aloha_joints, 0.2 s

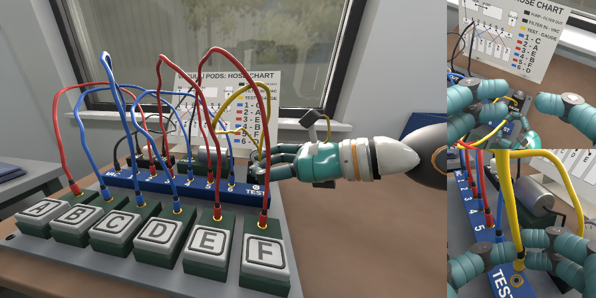R joints 21 35 -21 118 -127 43 -108, 481 -68 98, 59 72 -36, 79 -61 8, 1, tips 0 -11 129, 12 6 130, -12 9 130. L joints 142 25 -85 88 -95 91 12, 457 -107 436, 75 10 -65, 15 -99 3, 22, tips 0 20 129, 12 -19 130, -12 -19 130. Torso joints 481. Base. Head 0 23. Camera 201 0 251, 92 0 -39, 0 -100 0
[2.480, 0.429, -1.481, 1.544, -1.661, 1.583, 0.213, 0.18, 0.000, 0.020, 0.129, 0.012, -0.019, 0.130, -0.012, -0.019, 0.130, 0.368, 0.615, -0.373, 2.057, -2.210, 0.747, -1.889, 0.01, 0.000, -0.011, 0.129, 0.012, 0.006, 0.130, -0.012, 0.009, 0.130, 0.481, 0.000, 0.000, 0.000, 0.000, 0.402]

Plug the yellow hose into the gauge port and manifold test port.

[2.480, 0.429, -1.481, 1.544, -1.661, 1.583, 0.213, 0.18, 0.000, 0.020, 0.129, 0.012, -0.019, 0.130, -0.012, -0.019, 0.131, 0.382, 0.619, -0.387, 2.052, -2.228, 0.782, -1.878, 0.00, 0.000, -0.001, 0.122, 0.012, -0.001, 0.126, -0.012, 0.000, 0.126, 0.481, 0.000, 0.000, 0.000, 0.000, 0.402]
